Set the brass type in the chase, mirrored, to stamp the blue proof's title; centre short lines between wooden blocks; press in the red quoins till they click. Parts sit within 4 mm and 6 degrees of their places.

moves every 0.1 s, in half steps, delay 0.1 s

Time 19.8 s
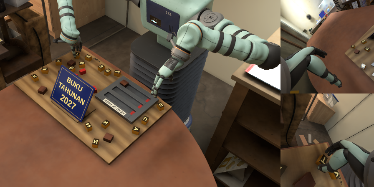C545 R434752566500600500519500598037t513515605i517564606m503564605e423676605 L531680436500600500565500576081t513510603i518411604m503410605e619651452

R504504502t500504500i500494500m500495500
Rt500504500i500494500m500496500
Rt500504500i500494500m500496500
Rt500501500i500494500m500496500
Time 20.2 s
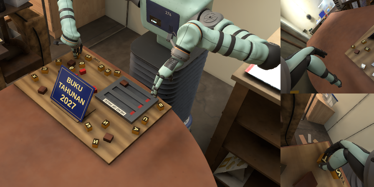C545 R435753566500600501519500598028t513518605i517558606m503559605e423676605 L531680436500600500565500576081t513510603i518411604m503410605e619651452

Rt500499500i500499500m500496501
Rt500501499i500497499m501500500
R500492500t500508499i500495499
R500470500t501514498i500492498m500499499
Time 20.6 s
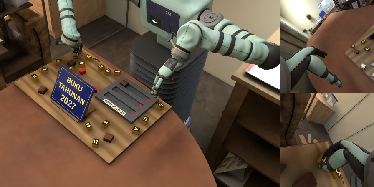C545 R435752566500600501519500598028t513517604i518557606m504558605e423676605 L531680436500600500565500576081t513510603i518411604m503410605e619651452

R503450499t501517496i500490497m500496498
R512446491500502500500t501515497
R527452476498506499500i499488497m500495499
R543472455497512501500m500495499
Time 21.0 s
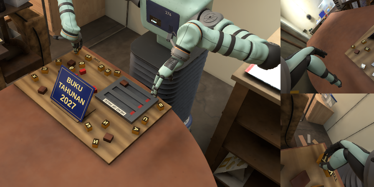C545 R437742563500600500521500598025t512519605i518556606m504558605e423670604 L531680436500600500565500576081t513510603i518411604m503410605e619651452

R555490437497516501500t502515496
R567496423496520500500
R577498414496522500500
R583498411495522502500
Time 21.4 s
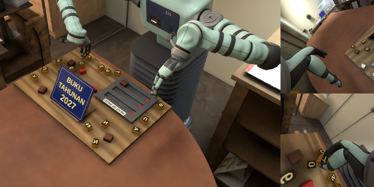C545 R452741546499600498535503594025t513519605i517556606m504557605e423673588 L531680436500600500565500576081t513510603i518411604m503410605e619651452

R586496410495522502500
R586496410495522502500
R585496412495524502500
R583496411493524501500
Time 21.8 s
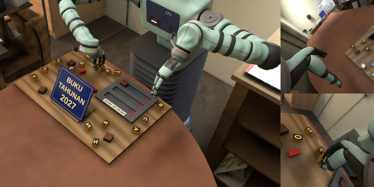C545 R470741526496600495550506586025t513519605i517556606m504557605e428677567 L531680436500600500565500576081t513510603i518411604m503410605e619651452

R582498413493522501500
R572498423495520502500
R559498439496516500500
R542504457496512500500
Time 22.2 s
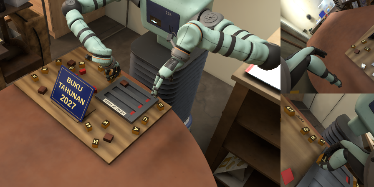C545 R486741509494600493562509578025t513519605i517556606m504557605e438680551 L531680436500600500565500576081t513510603i518411604m503410605e619651452

R525512475497508501500
R510522490
R503526499
R499516502
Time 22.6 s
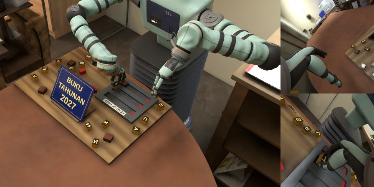C545 R490746505493600493565510575025t513519605i517556606m504557605e441684547 L531680436500600500565500576081t513510603i518411604m503410605e619651452

hold
hold
hold
R500498504496502498500
R501498507492504493500
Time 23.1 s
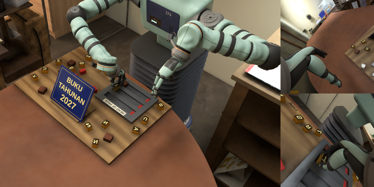C545 R490747505493599492565510575025t513519605i517556606m504557605e441685548 L531680436500600500565500576081t513510603i518411604m503410605e619651452

R501498507493504492500e488506514
R499502506
R500504504
R502502505
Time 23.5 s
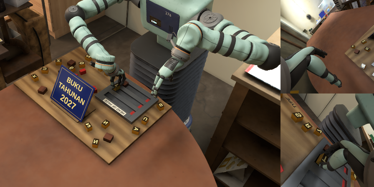C545 R490748506497599489567510574025t513519605i517556606m504557605e439686550 L531680436500600500565500576081t513510603i518411604m503410605e619651452

R502502505504500497500
R497504501508500493500
R496506500510500490500
R495504502508500490500
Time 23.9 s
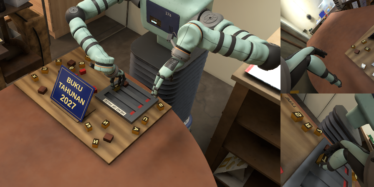C545 R490749506501600493567504574025t513519605i517556606m504557605e440687550 L531680436500600500565500576081t513510603i518411604m503410605e619651452

R496502503505500496500
R498500504
R499498502500500500500
hold
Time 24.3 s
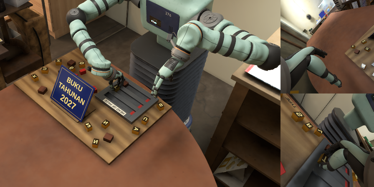C545 R489750506504600497567500574025t513519605i517556606m504557605e441688550 L531680436500600500565500576081t513510603i518411604m503410605e619651452

hold
Rt500510498i500493498m500498499
R500500504t500502500i500498500m500499500
Rt500499500i500501500m500501500
Rt500499500i500502500m500502500
